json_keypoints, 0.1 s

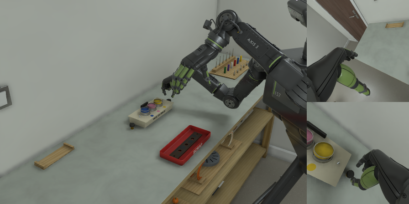R 327 -657 62, -1 -1 -100, 58 -81 1, 20, tips 15 22 124, 15 72 125, 6 43 75, -10 40 66, -22 39 60. L 534 44 450, 0 0 -100, -100 0 0, 96, tips 15 12 123, 21 -106 124, 4 -106 125, -13 -107 122, -28 -104 102. Base. Camera 965 909 885, -29 -84 -46, -95 33 0
{"right": {"points": [327.9, -655.5, 181.9, 315.5, -640.4, 61.8, 339.1, -673.1, 62.0], "thumb": [14.9, 22.3, 124.1], "index": [15.2, 71.8, 125.4], "middle": [6.0, 43.2, 74.6], "ring": [-9.9, 40.2, 66.0], "little": [-21.6, 39.0, 59.8]}, "left": {"points": [534.3, 43.9, 570.3, 476.0, 44.1, 450.4, 592.0, 44.1, 450.1], "thumb": [15.1, 12.0, 123.1], "index": [21.1, -105.7, 124.2], "middle": [4.0, -106.2, 125.3], "ring": [-12.5, -106.9, 121.5], "little": [-28.1, -104.4, 102.2]}, "base": [0.0, 0.0, 0.000]}

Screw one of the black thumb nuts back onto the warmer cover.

{"right": {"points": [327.3, -654.8, 173.4, 314.7, -639.5, 53.2, 338.6, -672.8, 53.5], "thumb": [15.0, 22.1, 124.1], "index": [15.0, 72.1, 125.4], "middle": [5.9, 43.2, 74.7], "ring": [-10.0, 39.5, 66.1], "little": [-21.2, 39.2, 60.4]}, "left": {"points": [533.8, 43.9, 570.5, 475.7, 44.1, 450.6, 591.7, 44.1, 450.4]}}
